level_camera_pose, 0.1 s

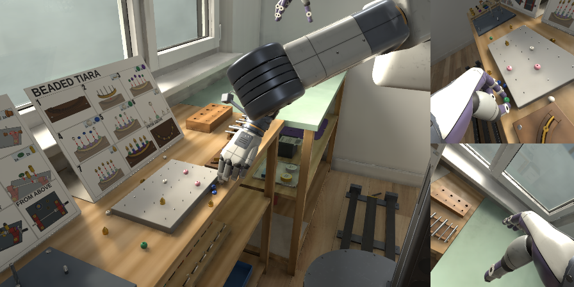R 280 119 1260, 0 100 0, -89 0 45, 96, tips 15 -12 123, 21 106 124, 4 106 125, -13 107 122, -28 104 102. L 22 458 735, -23 97 13, 48 0 88, 2, tips 15 -35 124, 16 -59 125, 6 -44 69, -10 -41 61, -22 -40 56. Base. Camera 475, 0 44 90, 100 1 0
R570530565500600500411500545096t500500500i500500500m500500500r500500500l500500500 L505615434477597513548500588002t500500500i500500500m500500500r500500500l500500500 B500500500

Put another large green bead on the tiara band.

L506615433464591520548500588000t501498499i500502499m500500501
